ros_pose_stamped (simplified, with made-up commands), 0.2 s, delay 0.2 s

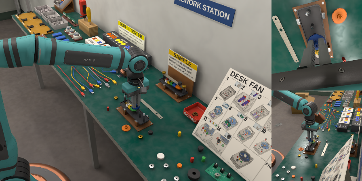R 563 -287 892, -1 0 -100, -96 26 1, 9. Camera -124 -869 1639, 61 52 -60, 64 -76 0
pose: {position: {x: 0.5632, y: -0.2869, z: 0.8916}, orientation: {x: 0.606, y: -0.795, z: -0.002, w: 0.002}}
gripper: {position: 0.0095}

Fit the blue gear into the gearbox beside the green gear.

pose: {position: {x: 0.5677, y: -0.2896, z: 0.8864}, orientation: {x: 0.607, y: -0.795, z: 0.000, w: 0.001}}
gripper: {position: 0.0005}
